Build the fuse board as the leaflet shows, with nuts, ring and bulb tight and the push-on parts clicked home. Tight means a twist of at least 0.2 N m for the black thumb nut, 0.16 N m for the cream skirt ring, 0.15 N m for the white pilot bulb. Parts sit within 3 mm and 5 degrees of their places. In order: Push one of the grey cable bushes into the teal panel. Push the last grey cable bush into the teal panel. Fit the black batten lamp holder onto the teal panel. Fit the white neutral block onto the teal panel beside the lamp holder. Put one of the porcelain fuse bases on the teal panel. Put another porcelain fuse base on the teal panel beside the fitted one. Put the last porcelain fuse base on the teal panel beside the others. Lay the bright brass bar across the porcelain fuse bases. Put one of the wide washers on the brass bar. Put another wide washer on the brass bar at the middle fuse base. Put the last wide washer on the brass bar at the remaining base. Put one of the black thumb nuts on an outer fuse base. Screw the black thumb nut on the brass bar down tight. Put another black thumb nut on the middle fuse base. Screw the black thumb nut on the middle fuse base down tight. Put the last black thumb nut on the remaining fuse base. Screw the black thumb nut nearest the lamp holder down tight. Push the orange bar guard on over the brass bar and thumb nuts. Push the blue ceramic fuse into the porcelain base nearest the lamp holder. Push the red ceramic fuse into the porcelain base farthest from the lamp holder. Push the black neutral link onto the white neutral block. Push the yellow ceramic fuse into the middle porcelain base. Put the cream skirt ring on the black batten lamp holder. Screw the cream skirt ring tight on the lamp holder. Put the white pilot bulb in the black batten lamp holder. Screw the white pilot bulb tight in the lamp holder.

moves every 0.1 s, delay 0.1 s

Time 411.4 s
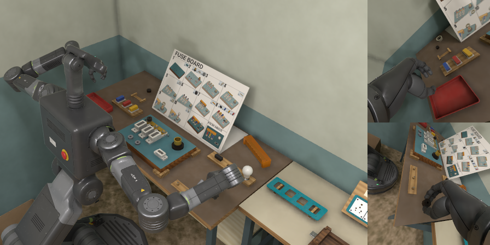C538 R533797516500600500471500596018t515531624i523564625m506563625r490541557l478541552e479749453 L394776695500600501425501433032t515477624i524430625m507430625r490460566l479461559e305757663

R477489545500477501500r499501499
R475494549500475501500r499501499
R474497550500474500500
R473497551500473500500
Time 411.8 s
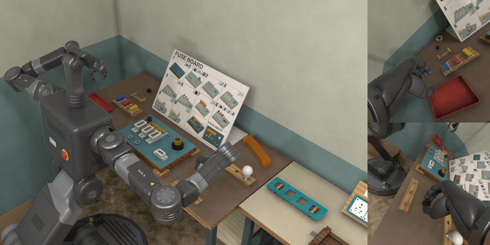C538 R524791533500600500443500582018t515531624i523564625m506563625r490542556l478542551e489746460 L394776695500600501425500433032t515477624i524430625m507430625r490460566l479461559e305757663

R473497550500474501500
R473496550500474501500
R473497550500474500500e534491547
R473497550501474500500e532489554
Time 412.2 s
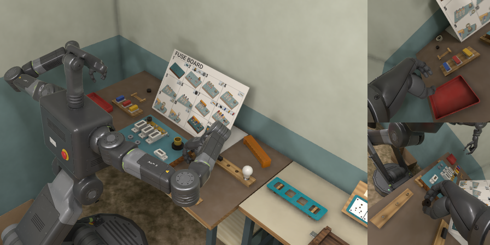C538 R512790557500600500414500551018t515531624i523564625m506563625r490542556l478542551e504744475 L394776696500600501425500433032t515477624i524430625m507430625r490460566l479461559e305757663

R474496550501475500500e528488557
R473497550500474500500
R473497550500474500500
R473497549500474500500
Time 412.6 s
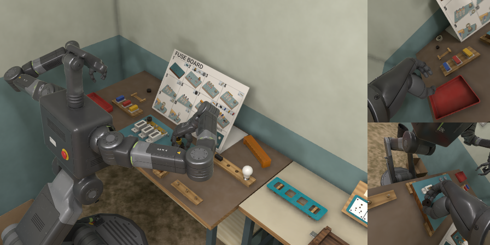C538 R501788578500600500401500516018t515531624i523564625m506563625r490542556l478542551e517739499 L394777696500600501425500433032t515477624i524430625m507430625r490460566l479461559e305757662

R473496549501474500500e508495571
R473496549501474500500e501493574
R474496549500474500500e494495574
R473496549500474500500e487497573
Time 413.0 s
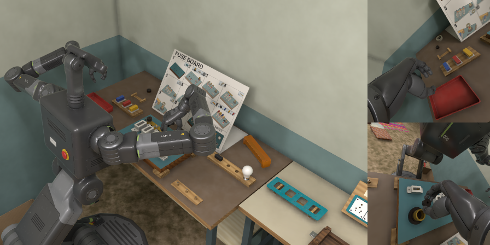C538 R491787596500600500401500483018t515531624i523564625m506563625r490542556l478542551e521737528 L394777696500600500425500433032t515477624i524430625m507430625r490460566l479461559e305757663

R473497549501474500500e480498573
R473497548501474500500e473497571
R474499546501475500500
R475502544500477500500
